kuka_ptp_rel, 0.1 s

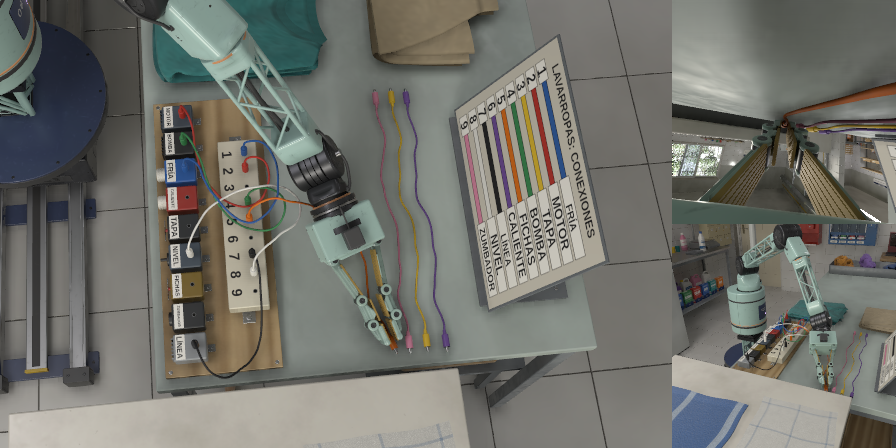R joints 38 63 82 -132 42 -28, 848 -862 23, 31 -88 -34, 94 34 0, 11. Torso joints 13. Base. Camera 644 -1233 1686, 7 33 -94, 99 -11 4

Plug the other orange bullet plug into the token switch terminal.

PTP_REL {A1 -0.05, A2 -0.71, A3 0.48, A4 0.50, A5 0.01, A6 0.36}
GRIP(0.5)
